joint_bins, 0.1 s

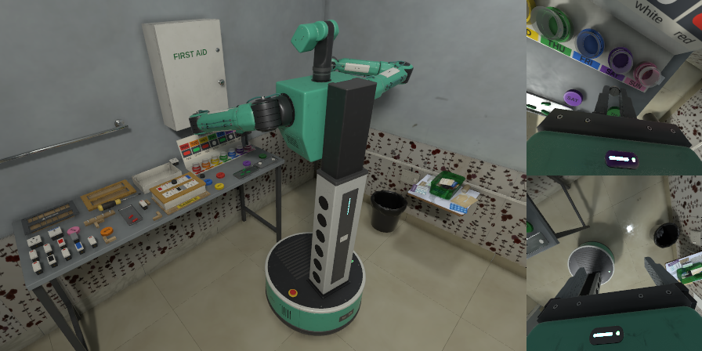R joints 105 80 -94 131 -81 97 -127, 404 -363 1075, 0 0 -100, -1 -100 0, 110. L joints 72 27 -89 87 -105 82 -90, 611 100 836, -1 -1 -100, 49 -87 0, 19. Torso joints 656. Base. Camera -867 780 1605, 75 -40 -53, -49 -87 -3

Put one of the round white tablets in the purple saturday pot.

128 128 128 128 128 128 128 255 128 126 128 117 129 126 120 38 128 128 128 128
